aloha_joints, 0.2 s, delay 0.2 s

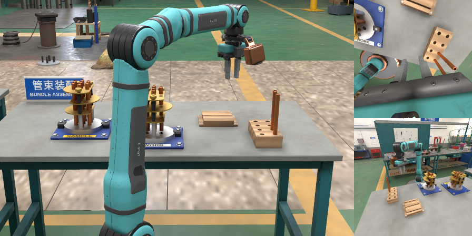R joints 57 1 90 0 89 112, 391 -508 264, 0 1 -100, 18 -98 -1, 30. Base. Camera -1176 277 680, 89 -32 -32, -34 -94 0
[0.998, 0.016, 1.571, 0.008, 1.555, 1.960, 0.27, 0.000, 0.000, 0.000]

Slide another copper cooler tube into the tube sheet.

[1.143, 0.136, 1.454, 0.001, 1.548, 1.816, 0.27, 0.000, 0.000, 0.000]
